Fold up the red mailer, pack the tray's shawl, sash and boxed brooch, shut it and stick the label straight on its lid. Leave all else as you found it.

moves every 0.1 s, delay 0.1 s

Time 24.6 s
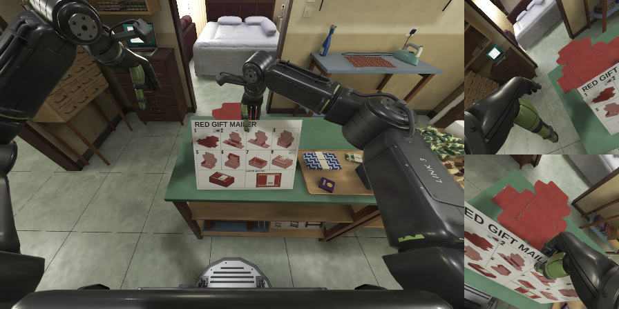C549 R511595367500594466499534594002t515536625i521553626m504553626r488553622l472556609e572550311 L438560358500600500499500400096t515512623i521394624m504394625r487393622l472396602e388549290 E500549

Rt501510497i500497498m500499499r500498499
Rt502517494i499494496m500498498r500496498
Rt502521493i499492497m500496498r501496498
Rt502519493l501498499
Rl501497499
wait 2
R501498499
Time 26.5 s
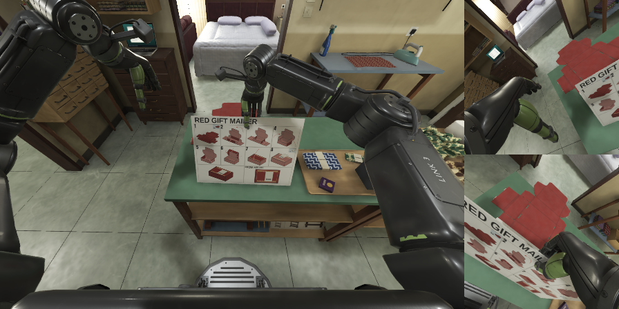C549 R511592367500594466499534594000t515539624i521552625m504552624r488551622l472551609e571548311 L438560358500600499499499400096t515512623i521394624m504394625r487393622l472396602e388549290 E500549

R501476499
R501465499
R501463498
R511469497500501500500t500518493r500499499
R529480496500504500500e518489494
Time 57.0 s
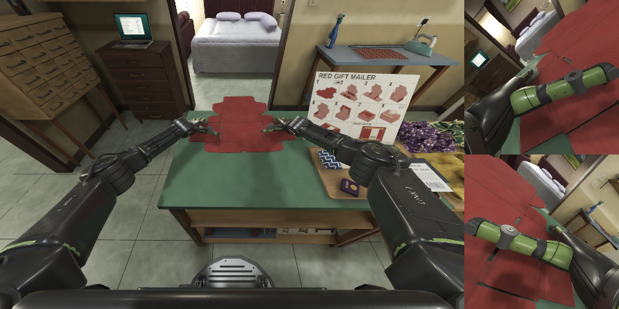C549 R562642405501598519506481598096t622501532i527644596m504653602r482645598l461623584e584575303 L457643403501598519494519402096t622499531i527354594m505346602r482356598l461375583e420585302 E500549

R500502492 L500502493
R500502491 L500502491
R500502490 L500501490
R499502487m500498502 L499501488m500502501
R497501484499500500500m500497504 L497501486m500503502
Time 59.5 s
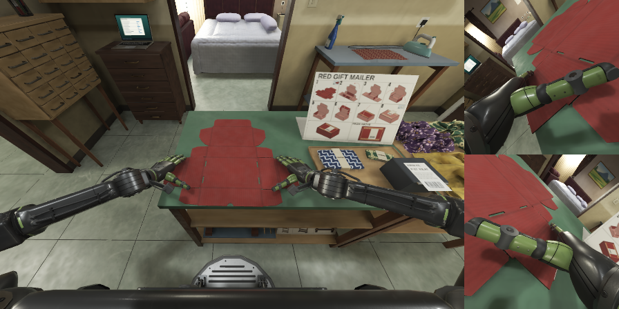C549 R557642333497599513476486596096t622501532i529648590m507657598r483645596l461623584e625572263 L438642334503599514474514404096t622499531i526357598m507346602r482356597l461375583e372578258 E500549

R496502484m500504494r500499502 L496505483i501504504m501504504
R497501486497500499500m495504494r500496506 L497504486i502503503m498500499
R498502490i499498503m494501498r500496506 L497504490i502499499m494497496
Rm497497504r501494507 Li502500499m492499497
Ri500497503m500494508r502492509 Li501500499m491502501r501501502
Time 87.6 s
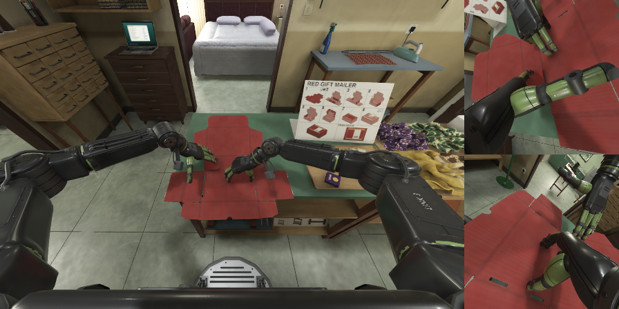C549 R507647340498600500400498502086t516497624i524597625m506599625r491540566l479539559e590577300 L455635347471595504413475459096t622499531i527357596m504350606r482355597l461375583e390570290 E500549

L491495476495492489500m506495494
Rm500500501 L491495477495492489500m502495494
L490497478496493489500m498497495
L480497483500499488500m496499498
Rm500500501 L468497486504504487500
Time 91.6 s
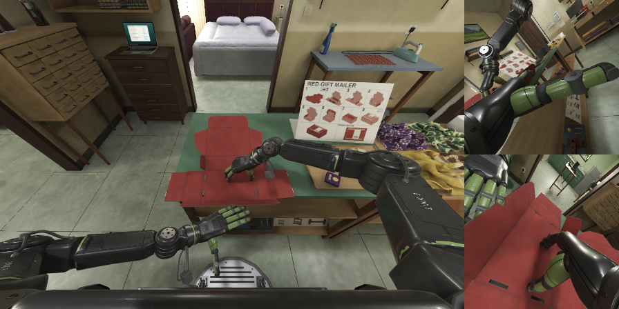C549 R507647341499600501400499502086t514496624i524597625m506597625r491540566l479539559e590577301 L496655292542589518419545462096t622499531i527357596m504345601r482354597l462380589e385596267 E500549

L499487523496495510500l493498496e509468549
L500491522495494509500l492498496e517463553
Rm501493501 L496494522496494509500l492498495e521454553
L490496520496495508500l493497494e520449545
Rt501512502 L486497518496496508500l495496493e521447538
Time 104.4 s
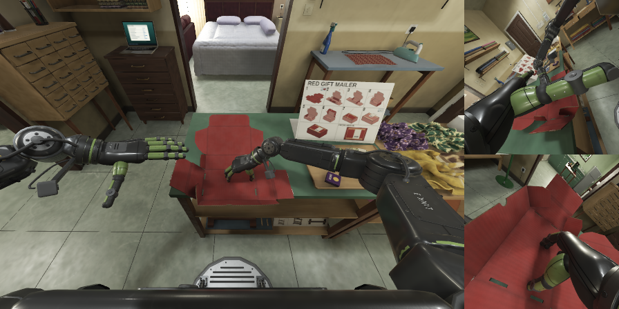C549 R507646341499600501400499502084t515497625i524597625m506597625r491540566l479539559e591577300 L446594313533594510410534474096t622499531i527356596m504347602r482355598l462377585e365552243 E500549

Rm500500501 L506493504503500497500
L509489506505501495500
L512485507506501493500
L514482510508500491500
L515479513509499490500
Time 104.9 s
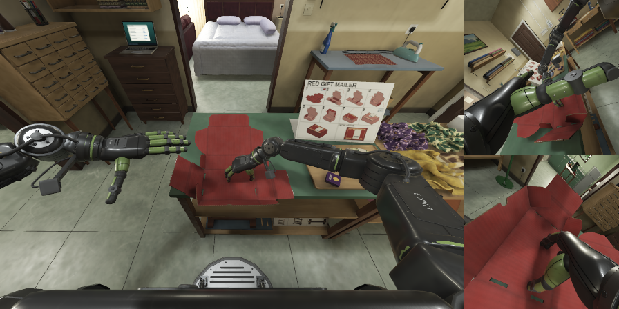C549 R507646341498600501400498502085t515497624i524597625m506597625r491540566l479539559e591577300 L450588316542589517413545478096t622499531i527356596m504347602r482355598l462377585e365551245 E500549

Re500505497 L516476515511498489500e501502507
Rt501504501 L515473518512497488500e500503507
Re499505498 L513471520512495487500e501505508
L511470523512493487500e501505508
Rt501504501e500505498 L508471524511490488500e502506508
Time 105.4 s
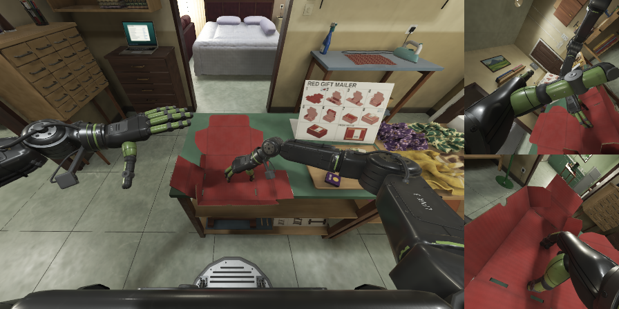C549 R507647341498600501400498502084t515497624i524597625m506597625r491540566l479539559e590578300 L458574326558573537427566484096t622499531i527356596m504347602r482355598l462377585e366553249 E500549

Rm501500501 L504472527510488489500e503507508
Rt501505501 L500476528508486489500e502509508
L496481528506484491500
L492487527504483494500
Rt501504501 L488494527501483496500
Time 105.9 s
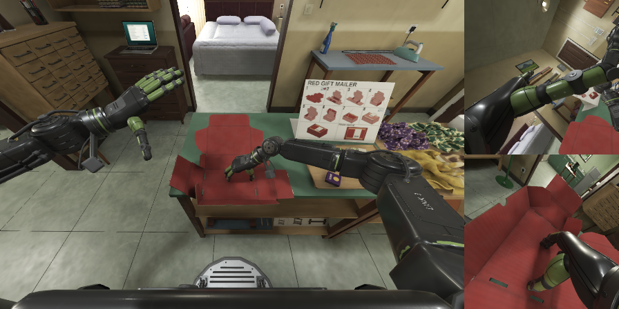C549 R507645341498600501400498502084t515497625i524597625m507597626r491540566l479539559e591577300 L458561342557554561446581479096t622499531i527356596m504347602r482355598l462377585e367557253 E500549

L484502525497483497500
L483508520494484499500e502516501
L483515515491486502500e503517501
L484522510489489504500e502518498
Rt500503500m500499500 L485526504488492505500e503519497
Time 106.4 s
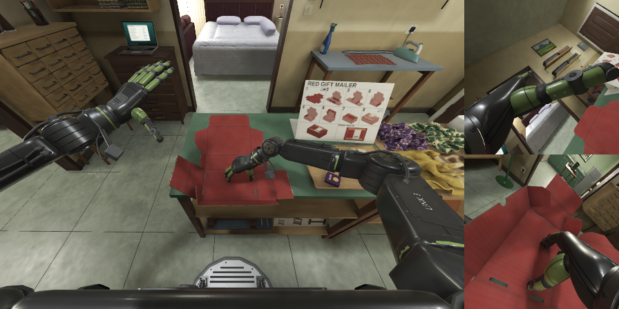C549 R507646341498600501400498502084t515497625i524597625m507597626r491540566l479539559e590577300 L448566353539561569456578456096t622499531i527356596m504347602r482355598l462377585e368566254 E500549

Rm499500500 L487528498487495506500e502519494
L489529492486498506500e502517493
L491528488486501506500e502515493
L494525485487503505500e502513492
Rm501500500 L496523482488505505500e502512491
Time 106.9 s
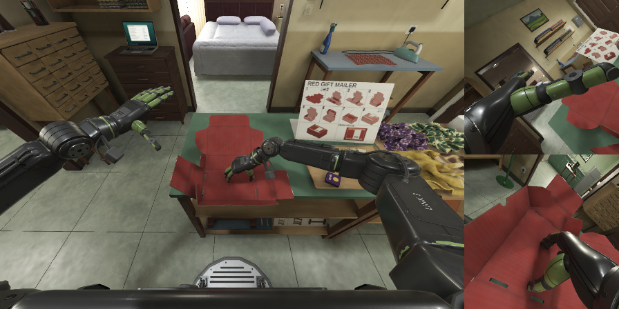C549 R507646340499600501400499502085t514497624i524597625m506597625r491540566l479539559e590577300 L440582350528579554451560437096t622499531i527356596m504347602r482355598l462377585e369575250 E500549

Rm501500501 L497520481489506504500e502510492
Rt501503501 L498516481491507503500e501509491
L499513482493507502500e502509492
L500510483494506502500e501507492
Rt501503500 L500507486495505501500e501504494
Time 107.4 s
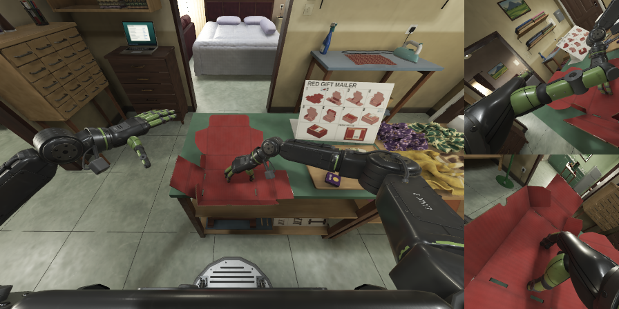C549 R507646341499600501400499502085t515497625i524597625m506597625r491540566l479539559e590577300 L438593339529589536440546434096t622499531i527356596m504347602r482355598l462377585e370580246 E500549

L501504489496505500500e501503496
L501502493e501502497
L501501496499502500500
hold
hold
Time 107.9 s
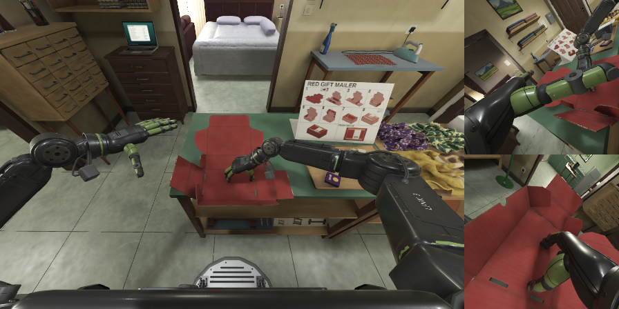C549 R507647341498600501400498502085t515497624i524597625m506597625r491540566l479539559e590578300 L438595334530590530436543436096t622499531i527356596m504347602r482355598l462377585e370581244 E500549

L513506500499506505500
Rt502504501 L526511500498513509500
L531512501498515510500
Rt502505501 L530513501498515510500
L530514499498515510500
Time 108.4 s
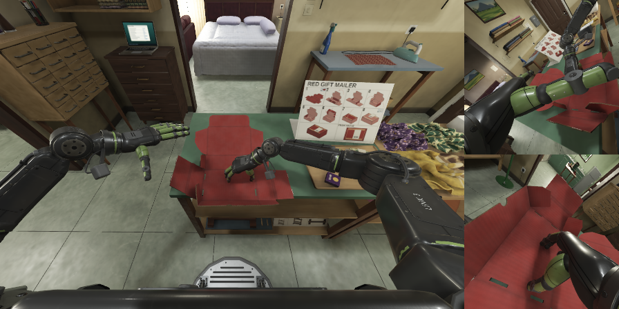C549 R507647340499600501400499502085t515497624i524597625m507597625r491540566l479539559e590578300 L448600334524594523421533448096t622499531i527356596m504347602r482355598l462377585e376587257 E500549

L530513499498516510500
Rt502505501 L530513499498516510500
R503510496t502506501 L531513499498515510500
L531513499499515510500
L530513499499515510500
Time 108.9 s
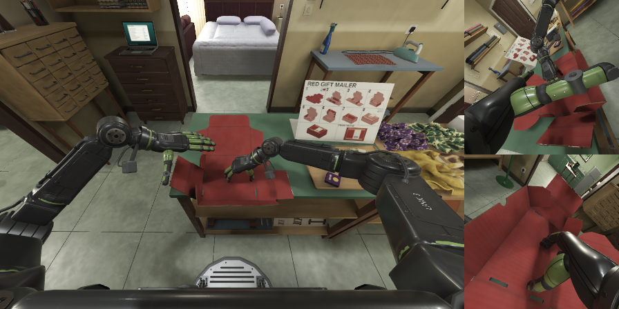C549 R507647340499600501400499502085t515497624i524597625m507597625r491540566l479539559e590578300 L463608333511598514405514473096t622499531i527356596m504347602r482355598l462377585e388592275 E500549

L530513499498515510500
Rt501506502 L528512499498514509500
Rt502507502 L518507499499509506500
hold
Rm500499501
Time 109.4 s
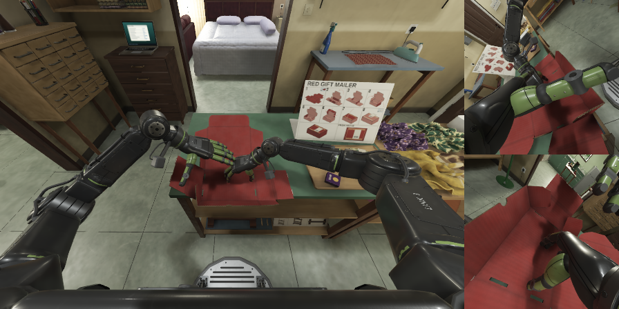C549 R507647340499600501400499502084t515498625i524597625m507598625r491540566l479539559e590577300 L475614333498599510400499495096t622499531i527356596m504347602r482355598l462377585e398592286 E500549

Rt501505500
hold
hold
Rm500499501 Lt499502505i499502502m500500501
Rt501505501 Lt490511532i499510510m500507506r500509508l500502502
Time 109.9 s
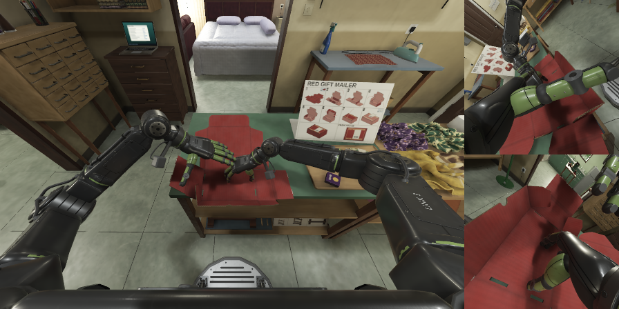C549 R507647340499600501400499502084t515498624i524597625m506597625r491540566l479539559e590577300 L475614333499599510400499495096t622499531i527356596m504346602r482355598l462377585e398592286 E500549

Lt470518559i498520518m501521516r502550523l503517513
Rm500498501 Lt442516570i498527521m502537520r506591503l512560515
Rt502504501 Lt416505558i498526517m502535515r507589462l516579485
Lt428496532r505551451l510560461
Lt457493512i499510504m500512502l508523465
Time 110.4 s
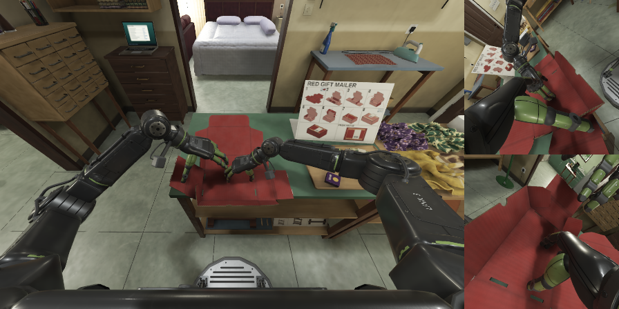C549 R507647340499600501400498502084t515497625i524597625m506597626r491540566l479539559e590578300 L475614333499599510400500495096t548519617i524387621m506386624r489456589l472453589e398592286 E500549

Rm500499500 Lr501502491l504503486
Lt491498501i500502501r500500494l501500494
Rt501504500
Lr500499496
L501500499t498495501i500504501m500503500
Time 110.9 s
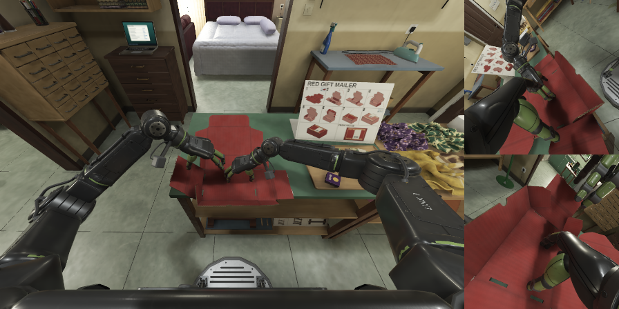C549 R507647340499600501400499502085t515497624i524597625m506597625r491540566l479539559e590577300 L475614333499599510400500495096t516512623i524394624m506394625r490460567l479461560e398592286 E500549

R504508497t501504501 L507505500t499488501i500512501m500512500
R504504498 L515512500t500491503i500505502m500507501l500500499
R504501499499501500500t502503501m500498501 L520516500t500499500i500501500m500502500
R504498500 L521517499t500495501i500502500m500502500
R511497503 L518527499t500480501i499512501m500510500r500500498l501500498
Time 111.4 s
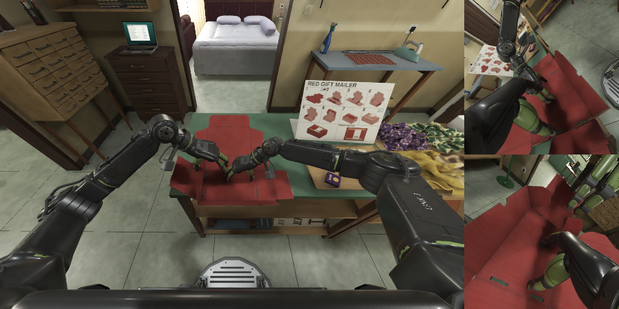C549 R507646340499600500400499502083t515499625i524597625m506598625r491540566l479539559e591577299 L481619333499599510400499495087t515504625i524402627m506401625r490460566l478461559e403596287 E500549

R519497507t500499500 L513541499t501466499i499515500m500517499r500500497l501500497
R517498506t499497500m500501500 L507549499t500504499i500496498m500501500r500500501l500500501
Rt499497499 L502550499i501492497m500494500l500500502
R501499500 L499540499t500515499i501497498m500497500
L499525499t500508499i500498499m500497500
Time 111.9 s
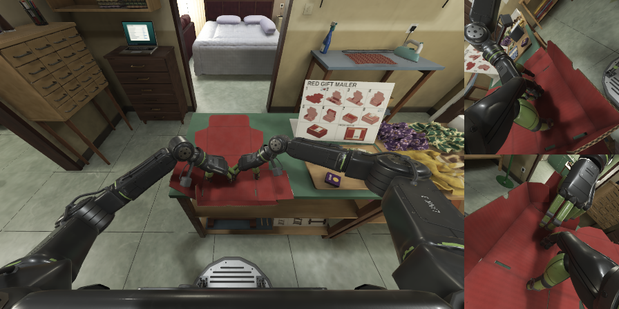C549 R513646342499600500400499502084t516497625i524597625m506597626r491540566l479539559e593577298 L486642332499600510400499495074t515496625i523407626m506407625r490460566l479461559e406605281 E500549

L500515499i500498500
L500513499
L499511499
hold
Li500497500
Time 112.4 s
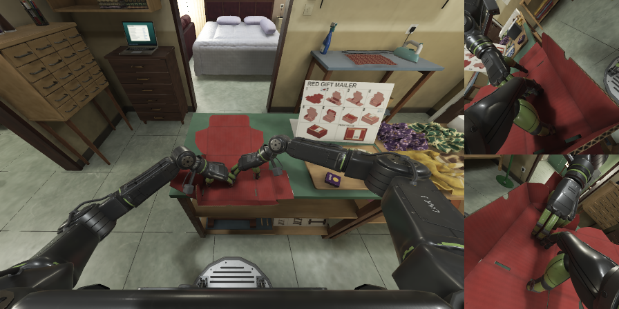C549 R513646343499600500400499502085t516497624i524597625m506597626r491540566l479539559e593577299 L486647334501599511400502495079t515501625i523408625m506406625r490460566l479461559e407606281 E500549

Li501496500
hold
Li500495500
hold
R500499500 Li500494499
Lt499500499i500493499
R500500501
Li500493499
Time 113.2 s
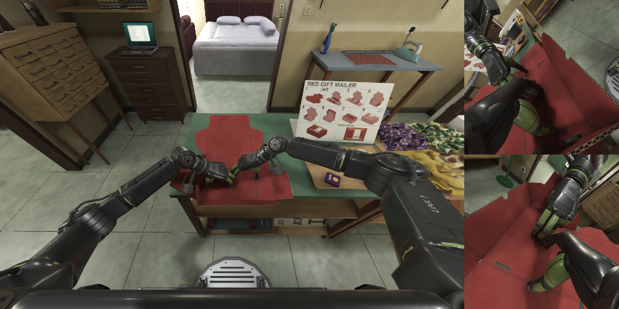C549 R513646343499600500400499502085t516497624i524597625m506597626r491540566l479539559e593578299 L486647334501599511400502495079t515501624i524408626m506406625r490460566l479461559e407606281 E500549

Lt499500500i500493499
L500510498i500493499
L500510498500500502500i500492499
L500509498500500501500
Li500500499
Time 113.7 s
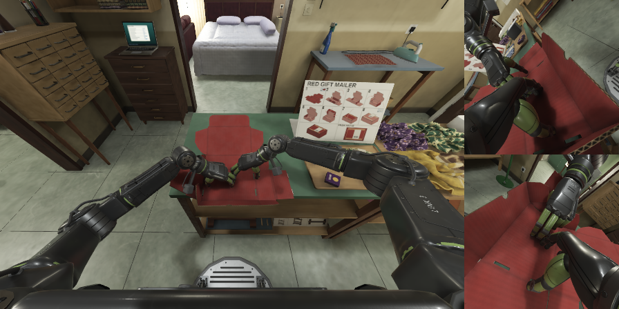C549 R513646343499600500400499502085t516497624i524597625m506597626r491540566l479539559e592578299 L486647333501599511400501495084t515502624i524400625m506406625r490460566l479461559e407606280 E500549

Lt500498501i500503500
Li500504500
Lt500497501i500505501
Lm500498501
L497509499t500496501i500506502
L497510499499500501500m500497501
Lt500495501i499507501
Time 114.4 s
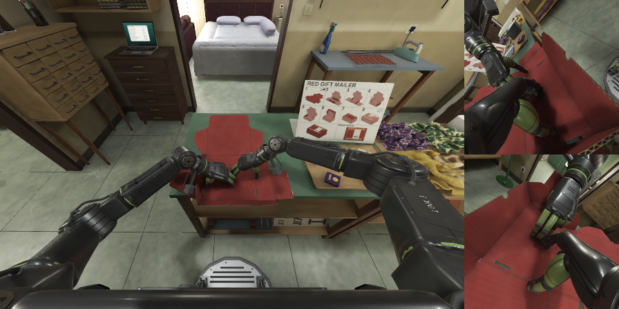C549 R513646343499600500400499502085t516497624i524597625m506597626r491540566l479539559e592578299 L486647334501599511400501495083t515502625i524402625m507407625r490460566l479461559e407606281 E500549

Lt500496501i499504501m499499500
Lt500493501i500505501m499502500r500500498l500500499
Lt500488501i500507501m500504500r500500497l500500497
R500496500 Lt500485501i500509501m500506500l501500497
R501485499e505489501 L497510498r500500497
R506474500501502500500 Lt500487501i499508501m500503500r500500497l501499498
R517467502501506500500 Lt500489501m500499500l500500498
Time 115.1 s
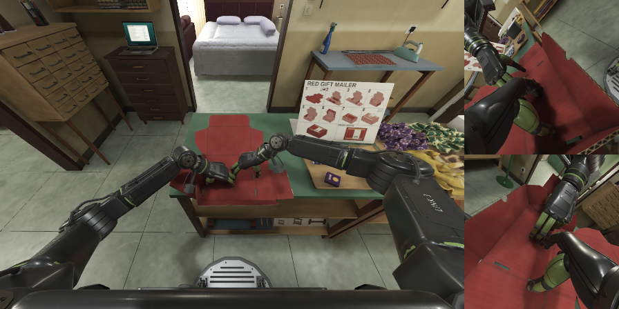C549 R514640343499600501400499504085t516497624i524597625m506597626r491540566l479539559e595574299 L486647333500599511400501495078t514500625i524403625m506412625r491460562l479461556e407606281 E500549

R528465503501510500500 Lt501493500i500507501m500498500r500500497l500500498
R532465503502511500500 Lt501496500i500506501m500497500l500500498
R533470503502511501500 Lt501498500i500505501m500497500r499499498l500499499
R537486502502511504500e528491475 Lm500497500r499498500l500499500
R541500501502511506500e528500470 Lt501499500r500499501l500500502
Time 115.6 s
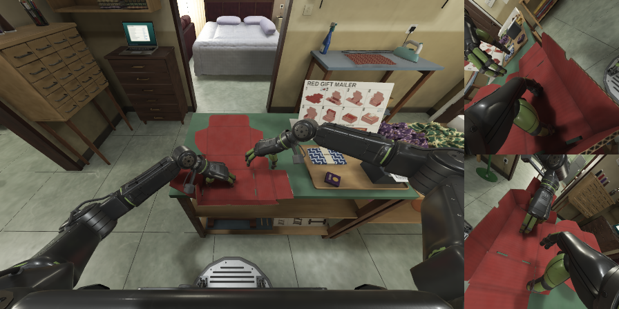C549 R531625345497600505403496523085t516497624i524597625m506597626r491540566l479539559e610565289 L486647334500599511400501495079t514499624i524403625m506408625r490459559l479460554e407606281 E500549

R543507501501510507500e526504468 Li500504500r500500503
R543508501501510508500e522505469 Lt501499500m500499500l500501502
R542507501502510508500 Lr500500503l500500502
R543507501502510507500 Lt501499501i500503501r500500502
R542507501502510507500 Ll501500502
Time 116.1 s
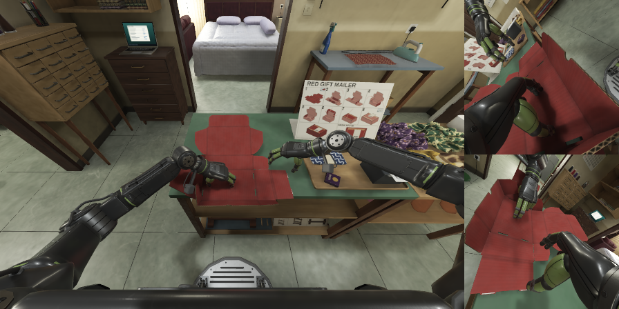C549 R554630346484598509410481540085t516497624i524597625m506597626r491540566l479539559e621568272 L486647334500599511400501495080t514500624i524403625m506408625r490459563l478460557e407606281 E500549

R537506501501509506500 Lr500500501
R521503500501505503500 Lm500499500
R506500500500502501500 Lt501499500
R498499500 Lt501497500i500503500m500501500
Li500504500r500500499l500500499
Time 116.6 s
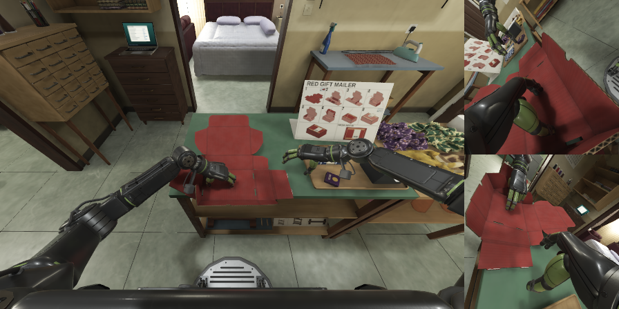C549 R564631346479597512416476548085t516497624i524597625m506597626r491540566l479539559e624569266 L486647334500599511400501495080t514500624i524403625m506406625r490459564l479461558e406606281 E500549

Lm500501500
Lt501498500i500504501
R497500500
Lt501499500i500503501m500499500
hold
Lr500500501l500500501
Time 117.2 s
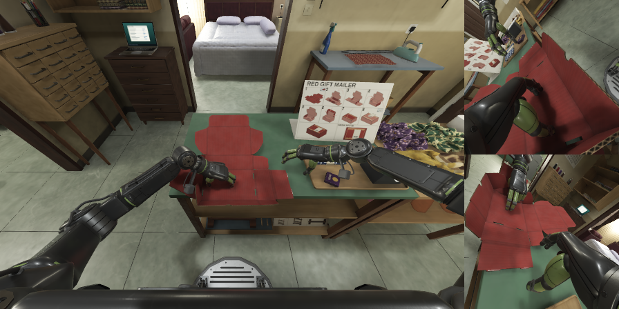C549 R564631346479597512416476548085t516497624i524597625m506597626r491540566l479539559e624569266 L486647334501599511400501495080t514500624i524403625m506406625r490459564l479461558e406606281 E500549

hold
Rt506497500i497502500m498504499r500496500l502497501
Rt514486497i498510498m498516498r499499506l501500505
Rt514480494i500515495m499516497r499501508l500501507
Rt514480492i502515495m500515497r498502508l498501507
Rt514484490i502513494m500515495r499503508l498502507 Lr500500501
Rt514489491i502512494m500515494r499503508l499502507
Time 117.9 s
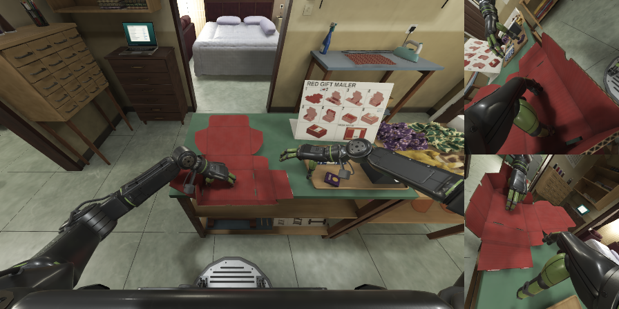C549 R564631346479597512416476548096t534479619i523614620m505616623r489539574l478538567e624569266 L486647334501599511400501495080t514500624i524403625m506406625r490459564l478461558e406606281 E500549

Rt515491491i501510494m500515493r500504508l499503507 Lt501500501
Rt514497493i501510493m500514492r500505508l499504507
Rt514499494i501509493m500511494r500505508l499504507
Rt513500494i501510493m500508496r500506508l500505507
Rt512501495i501510491m500505497r500507508l500506506 Lt501499500
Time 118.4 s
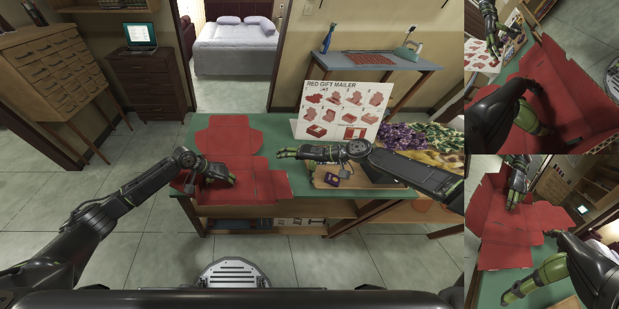C549 R564631346479597512416476548096t557468606i525630610m505638612r489546588l476544579e624569266 L486647334500599511400501495080t514500625i523404625m506406625r490459565l478461558e406606281 E500549

Rt512502494i501508492m500505497r500507507l500506506 Lt501498500i500504501m500501500r500500499
Rt512502494i501507493m500505498r500508507l500507506
Rt506501497i500503497m500500502r499503505l500503504 Li500503500l501500499
R499499500t511502493i501504496m500504497r500494501l501495501 Lt501499500
Rt513503491m500506495r500504505l500502504 Lm500499500
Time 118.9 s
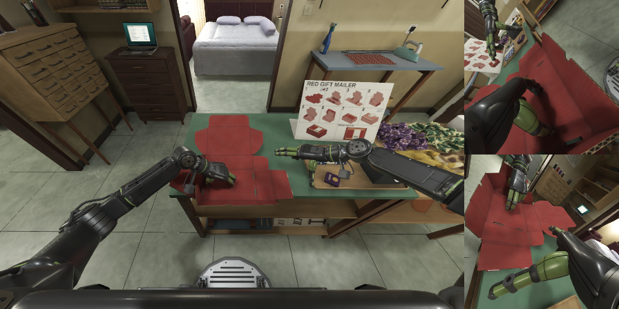C549 R564631346479597512416476548096t574471599i526641600m504644610r488555599l476552588e624569266 L486647334500599511400501495080t514500624i523403625m506407625r490459564l479461558e406606281 E500549

Rt513503490r500510506l501502503 Li500503501
Rt511503491i500501498m500504496r500510506l500509505 Ll500500501
Rt510503491i500501498m500503497r500511505l500509505
Rt509503492i500502497r499511505l499509504 Lr500500501
Rt510504490i500504495r499512504l498510504 Lt501500500
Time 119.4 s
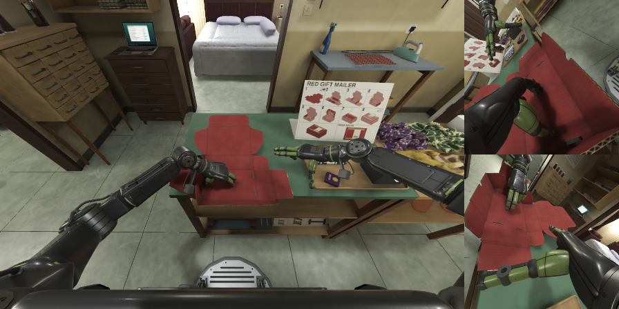C549 R564631346479597512416476548096t594476584i527642598m504653602r488566607l477559595e624569266 L486647334500599511400501495080t514500624i523403625m506406625r490459564l479461558e406606281 E500549

Rt510504488r499512503l498510503
Rt509503486r499512503l498510503
Rt509503484i500500499r499513502l498511502
Rt507504487i500499501r499513501l498511501
Rt505503491i500498502r499513500l498511500
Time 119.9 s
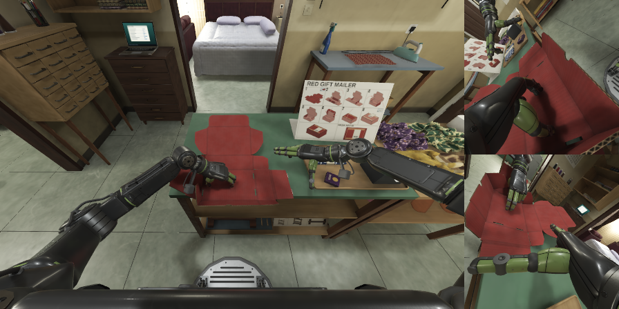C549 R564631346479597512416476548096t609485565i527646594m504653602r486586612l473575600e624569266 L486647334501599511400501495080t514500624i523403625m506406625r490459565l479461558e406606281 E500549

Rt501501498i500498502r500507501l498505501
Rt504504492r502495504l502496503
Rt505504491r501499503l503496503
Rr499512499l501503501
Rt503502489r498514498l498512499
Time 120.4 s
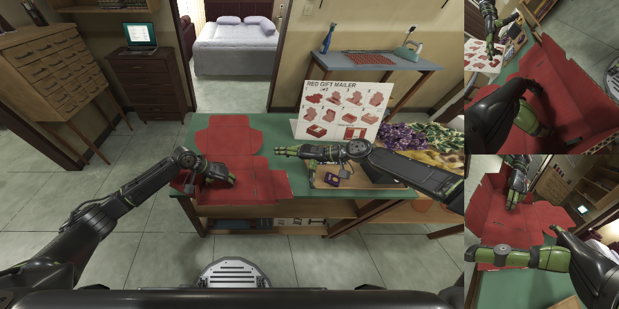C549 R564631346479597512416476548096t617495555i527643596m504653602r487593615l473579603e624569266 L486647334501599511400501495080t514500624i523403625m506406625r490459565l479461558e406606281 E500549

Rt503500483r498514497l498512498
Rt503501484r499514496l497512497
Rt502504488r499512496l496512496
Rt502504491r499509497l497512496
Rr499506499l497512495
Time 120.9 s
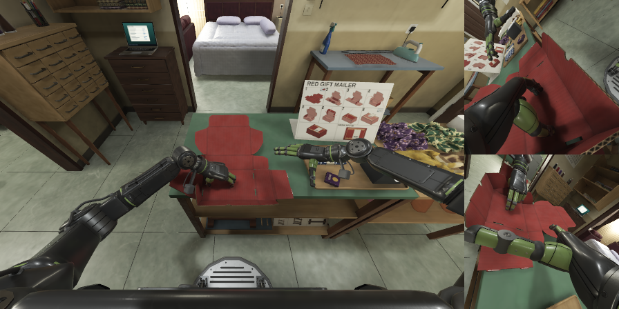C549 R564631346479597512416476548096t621499535i527643596m504653602r485617610l469599599e624569266 L486647334501599511400501495080t514500624i523403625m506406625r490459565l479461558e406606281 E500549

Rt500500497r500505499l497510495
Rr500505499l497508496
Rr500505499l498506497
Rt500498501r501498503l502501501
Rt500499500r500501501l502499502
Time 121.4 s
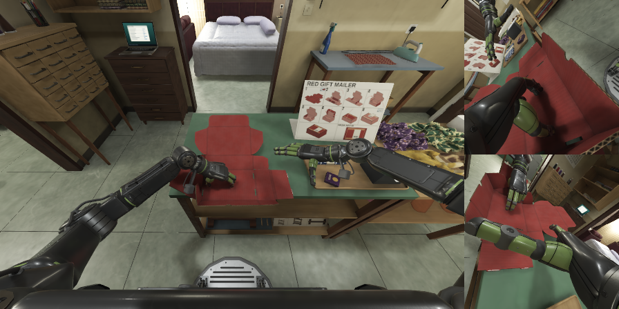C549 R564631346479597512416476548096t622501531i527643596m504653602r484626608l465613592e624569266 L486647334501599511400501495080t514500624i523403625m506406625r490459565l479461558e406606281 E500549

Rt500499499r499505498l498505496
Rr499507496l496507494
Rr499507497
Rr500505498l499504497
Rr500504498l499503498
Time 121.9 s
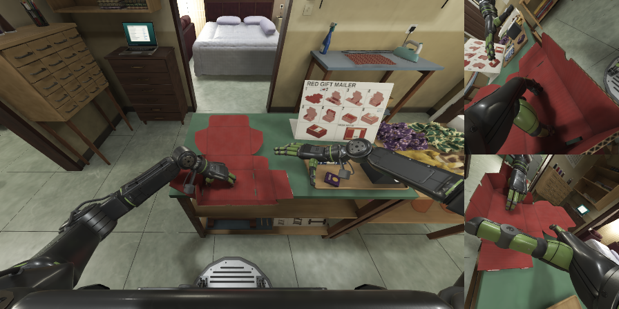C549 R564631346479597512416476548096t622502532i527643596m504653602r483633606l463620588e624569266 L486647334501599511400501495080t514500624i523403625m506406625r490459565l479461558e406606281 E500549

Rr500505497l499503498
Rl499502498
Rr499504497
Rr499504497
hold
Rr500503498
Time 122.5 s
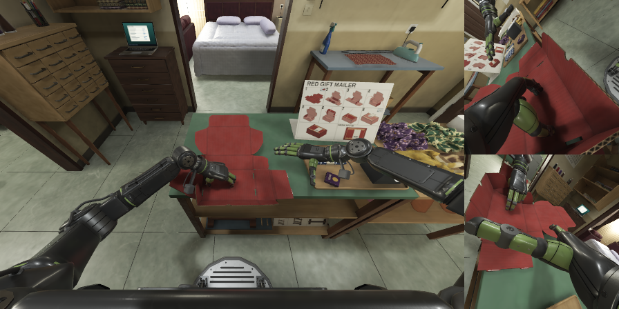C549 R564631346479597512416476548096t622502532i527643596m504653602r482641601l462623585e624569266 L486647334501599511400501495080t514500624i523403625m506406625r490459565l479461558e406606281 E500549

Rr500503497
R501508508502498500500r500503497
R505520519505496500500
R508528526507495500500
R509530527508494499500e482522520
